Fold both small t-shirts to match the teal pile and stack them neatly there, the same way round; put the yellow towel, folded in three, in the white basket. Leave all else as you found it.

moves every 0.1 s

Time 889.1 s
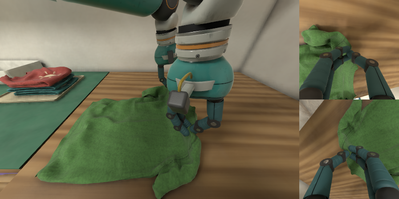C536 R523543284515599498414514549000t500494646i512506647m488507648e585462283 L524544337524596513597476500000t500503644i512495646m488498646e450478285 E500536

R517517500499482498500 L515515502499498500500
R516517499498483498500 L514516501499498499500
R515516499499483498500 L514515501500498499500
R512515498499485498500 L511513500500498500500
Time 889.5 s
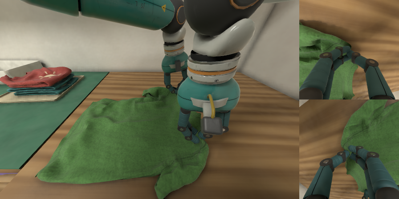C536 R530550285518598501405518526000t500494646i512506647m488507648e588464282 L530551337524596512597476503000t500503644i512495646m488498645e459482283 E500536

R510513498499487498500 L509510499500498500500
R508509498499490498500 L507508500
R506506498500493499500 L505506500
R504504498500496499500
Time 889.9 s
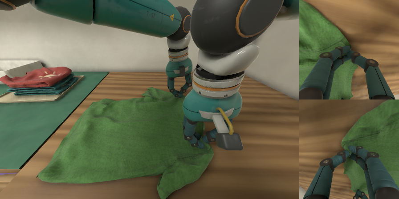C536 R533554284520598503403520512000t500494646i512506646m488507648e589466281 L533554337524596512597476505000t500503644i512495646m488498645e463484282 E500536

hold
hold
hold
R502501499t500527483i500482490m500476487 L501500501t500479486i500519490m500516491
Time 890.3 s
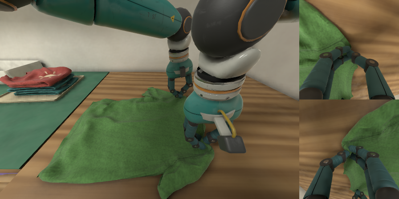C536 R533554284521598504403520511000t500494646i512506646m488507648e589466282 L533555337524596512597476505000t500503644i512495646m488498646e464484282 E500536

R503500499t500512491i500494495m500490493 L503500501t500493494i500506495m500503496
R504500499t500490498i500511499m500509498 L504499500t500514500i500488499m500485500
R504500499t500479499i500520500m500519498 L503498500t500519501i500479500m500483501
R504500499t500477500i500521501m500521500 L503498501t500525502i500479501m500476502
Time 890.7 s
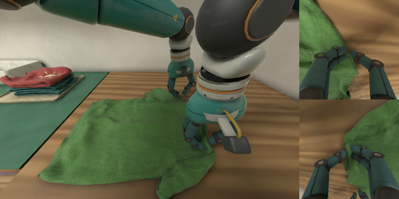C536 R535554284521598503403521511018t500482645i512518646m488517646e590466281 L534554337524596512597476505015t500516644i512483646m488485646e465484281 E500536

R504500500i500515501m500515501 L504499500t500516501i500486501m500485501
R504500500t500494500i500505500m500506500 L504499500t500508501i500495501
R504499499t500500501m500501500 L503499500t500501500i500499500m500498500
R503499499i500499500 L503499500
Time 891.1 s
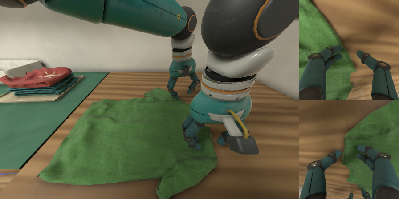C536 R536554284521598503403521511038t500472645i512527646m488526646e591465280 L536554337524596512597476505037t500527645i512474647m488474646e467483280 E500536

R503499500 L503499500
R503500500 L503499500
R503500500 L503500500
hold
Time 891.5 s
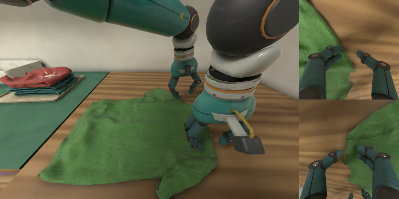C536 R537554284521598503403521511037t500473646i512527646m488526646e593465280 L537554337524596512597476505036t500527645i512474647m488474646e469483280 E500536

L501500500
hold
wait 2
R501493500 L501493500
R501486500 L502486500
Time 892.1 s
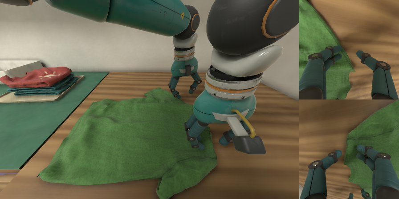C536 R538553283521598503403521511037t500473646i512527646m488526646e593464280 L537553337524596512597476505036t500527645i512474647m488474646e469483280 E500536

R501478500 L502478500
R502473500 L502474500
R504473500499498500500 L500472500499499500500
R505476501499495500500e507480495 L497472499
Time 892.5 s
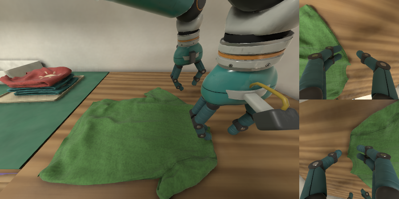C536 R538542284521598503403520510037t500473646i512526646m488526646e596458278 L538542337524596512597475506036t500527645i512474647m488474646e468477282 E500536

R508480501499492500500 L490474498500498501500
R510483502499491499500 L482476498500498501500
R513485503499491499500 L473478497500498501500
R515486504498490499500 L467480496499497501500
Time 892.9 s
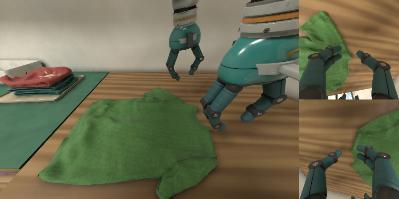C536 R543535284521598505402521497037t500473646i512526646m488526646e600451275 L531531336522597513597477508036t500527645i512474647m488474646e457471285 E500536

R517487505498490500500 L461481496499497502500
R518489506499490500500 L458483495499498502500
R519491506499490499500 L456485494500498501500
R519491506499490499500 L454486494500498501500
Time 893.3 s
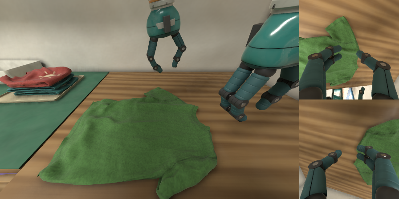C536 R550530287521598506404521482037t500473646i512526646m488526646e607447269 L513524334520597514597479512036t500527645i512474647m488474646e438466287 E500536

R518492506498490499500 L454488495499498501500
R517492505498490499500 L457491495499497502500
R516493505499491499500 L460495495499497502500
R515493505499492499500 L462496496499497501500
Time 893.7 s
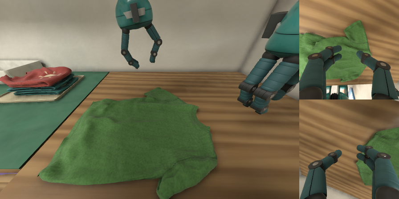C536 R558526289521598507408522468037t500473646i512526646m488526646e613445264 L495520332517597514597481516036t500527645i512474647m488474646e420464284 E500536

R514493505499492499500 L462496497498496501500
R513493505499493499500 L463496497498495501500
R513493505499493499500 L464497496498495502500
R513493505499493499500 L463497496498495502500
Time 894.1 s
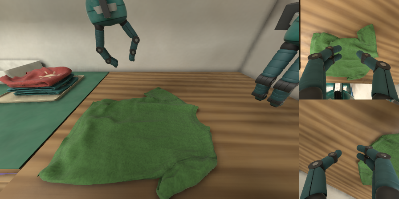C536 R564523291521597507412522457037t500473646i512526646m488526646e617444259 L478518330515598513596483523036t500527645i512474647m488474646e408462280 E500536

R513494505499493499500 L463497496498495501500
R512494504499493498500 L462498496498495501500
R512494504499493498500 L462498496498496501500
R512494505499493499500 L463497497499496501500
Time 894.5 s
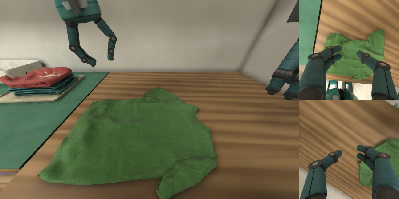C536 R569520293522597508418523448037t500473646i512526646m488526646e620443256 L462517329512599512594485530036t500527645i512474647m488474646e397461274 E500536

R513495505499493499500 L462498497499495502500e479492484
R512495505499493499500 L462499496498495502500
R512495505498493499500 L462498496498495501500
R511496505498493499500 L461499496498495501500
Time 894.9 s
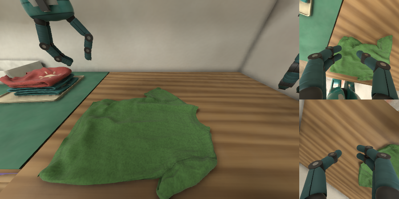C536 R575518295523597508424523439037t500473646i512526646m488526646e622442252 L445517327510599510592487537036t500527645i512474647m488474646e388459267 E500536

R511496505499493499500 L461498497498495501500
R512497505499493498500 L460499497498495502500
R511497505499493498500 L460499497499495502500
R511498505499493499500 L461499496499496501500
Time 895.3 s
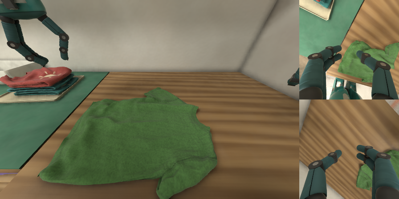C536 R579517297524597509432523431037t500473646i512526646m488526646e624442250 L428516326507599509589490544036t500527645i512474647m488474646e381457259 E500536

R509498504499494499500e503496494 L465500496499496501500
R508499503499495499500 L471500497499496501500
R505499503500496499500 L478500499499497501500
R504500502500497500500 L484500499
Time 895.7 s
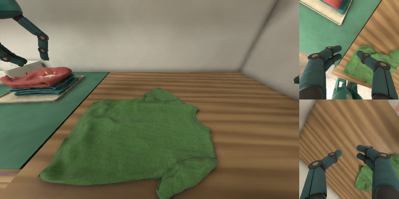C536 R583516299524596510438523425037t500473646i512526646m488526646e625441248 L416516325506600508587491549036t500527645i512474647m488474646e377457254 E500536

L491500499
hold
R500500500
hold
B499501500
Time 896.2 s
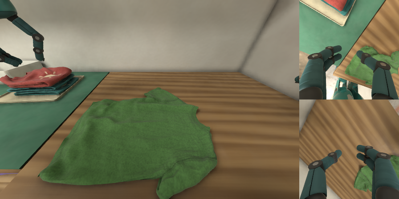C536 R583516299524597510438523425037t500473646i512526646m488526646e625441247 L413516324505600507587492549036t500527645i512474647m488474646e376456253 E500536

B493505500
B481513500
L499499498500499500500 B470521500
B464526500
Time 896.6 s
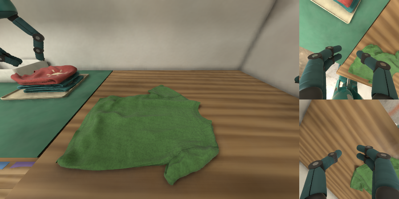C536 R583516299524597510438523425037t500473646i512526646m488526646e626441249 L413516324505600507586492550036t500527645i512474647m488474646e377456255 E500536

B464526500
B472520500
B484512500
hold
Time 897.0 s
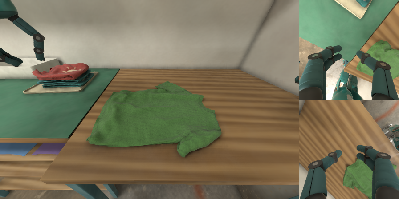C536 R583516299524596511438524425037t500473646i512526646m488526646e626441248 L413516324505600508586492550036t500527645i512474647m488474646e377457254 E500536

hold
hold
hold
hold
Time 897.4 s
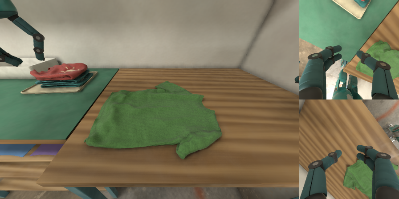C536 R583516299524597510438523425037t500473646i512526646m488526646e625441247 L413516324505600507586492550036t500527645i512474647m488474646e376456253 E500536

hold
hold
hold
hold
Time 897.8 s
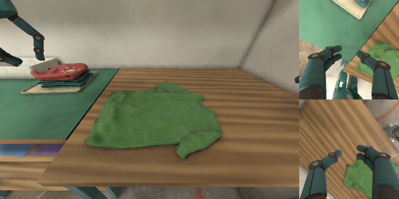C536 R583516299524597510438523425037t500473646i512526646m488526646e625441247 L413516324505600507586492550036t500527645i512474647m488474646e376456253 E500536

hold
R495500499t500503499i500499500m500499500 L502500501500502500500t500498500i500502500m500501500
R489500499500499501500t500506498i500496499m500496499 L505501503501505501500t500495499i500504499m500504499
R482500498499498502500t500502499i500499500m500499500 L509501506501508501500t500498500i500502500m500501500
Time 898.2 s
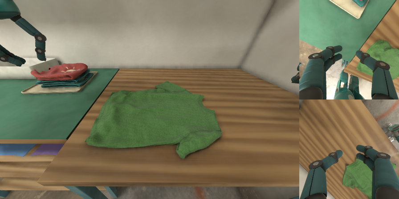C536 R580516299523597510439523424031t500476645i512525646m488525646e625441248 L415516325505600508589492546032t500524645i512476646m488476646e377457254 E500536

R476500498499498503500t500499500 L511501507501511501500t500501500i500500501
R470500497499498503500t500497501 L513502508502514501500t500502501i500499501
R465501496499497504500 L516503510502516502500i500499500
R463501496499496504500 L517504510502516502500
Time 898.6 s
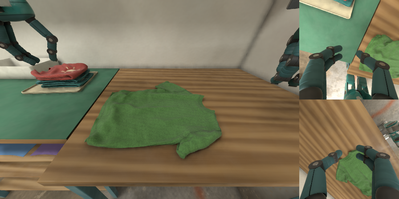C536 R567516297518598510441518421034t500474645i512525646m488525646e620441255 L421517329504600509596494526034t500526646i512475647m488475646e380458258 E500536

R464501496499497504500 L516504510502516502500
R464501496499497504500e483498518 L515504510502517501500
R464501496499497504500e481498518 L515504509502517501500
R464501497499497504500e481500518 L515505509502516502500
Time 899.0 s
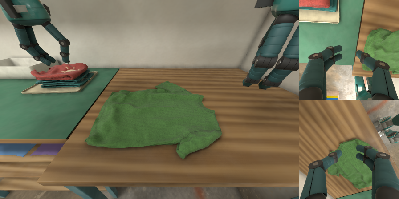C536 R551517296512599509444514419034t500474645i512525646m488525646e613441263 L428519333504599511600495501034t500526646i512475647m488475646e384460263 E500536

R463501497499497505500e480501517 L516505509502516502500
R463502496499497505500 L516506509502516502500
R463502496500497504500 L515505509502516501500
R464503496499497504500 L514506508502517501500
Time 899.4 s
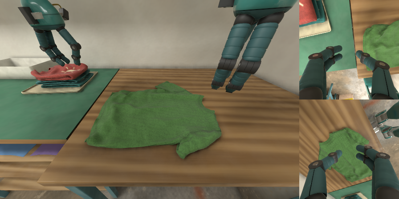C536 R535518294506599508447510416034t500474645i512525646m488525646e603442270 L434522337505599512597498477034t500526646i512475647m488475646e389462267 E500536

R464502497499496504500 L514506508502517502500
R463502496499496504500 L514506509502516502500
R463503496499497504500 L514506509502515502500
R463504496499497504500e474503513 L513507508502514502500
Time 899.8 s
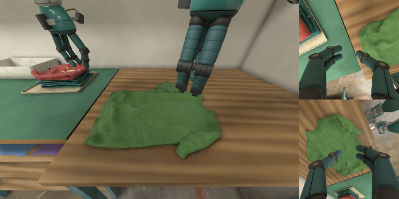C536 R519519292500600507451506413034t500474645i512525646m488525646e593445277 L440524341505599514589502455034t500526646i512475647m488475646e393464271 E500536

R463505496500497504500e474503512 L514507507501513503500
R463507496500497504500e473506511 L514508507501512503500
R464509496500497504500e474509511 L514508508501512503500
R464511497500496504500e473510510 L513509508501512502500
